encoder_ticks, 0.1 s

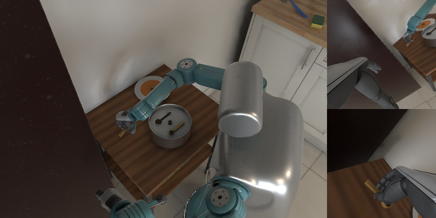R joints 90 19 -92 89 41 -79 86, 608 -59 56, 0 0 -100, 99 -16 0, 8, tips 15 35 125, 24 58 125, 7 57 126. L joints 73 96 -20 126 107 -84 17, 386 360 338, 0 0 -100, -94 34 0, 96, tips 15 12 123, 21 -106 124, 4 -106 125. Torso joints 204. Base. Camera 184 527 1116, 22 -57 -79, -93 -36 0
3075,2262,1001,3063,2513,1146,3025,8,15,35,125,24,58,125,7,57,126,2875,3136,1822,3483,3262,1091,2245,96,15,12,123,21,-106,124,4,-106,125,204,0,0,2048

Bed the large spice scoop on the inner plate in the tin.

3090,2308,1008,3107,2539,1208,2922,0,16,46,121,23,53,123,6,52,123,2875,3135,1822,3483,3261,1090,2246,96,15,12,123,21,-106,124,4,-106,125,204,0,0,2048
